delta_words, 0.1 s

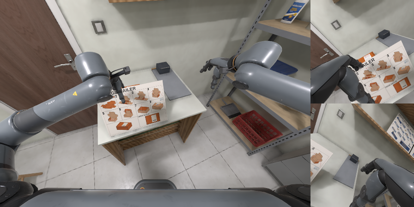R 263 323 440, -4 98 20, -18 -21 96, 93, tips 16 -9 123, 28 98 126, 6 102 125, -18 103 121. L -164 365 374, 17 98 -1, 33 -7 -94, 94, tips 17 9 123, 29 -101 125, 6 -102 124, -18 -103 121. Base. Head 0 50. Camera 1498, 0 77 64, 100 0 0

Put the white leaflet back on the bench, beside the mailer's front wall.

done
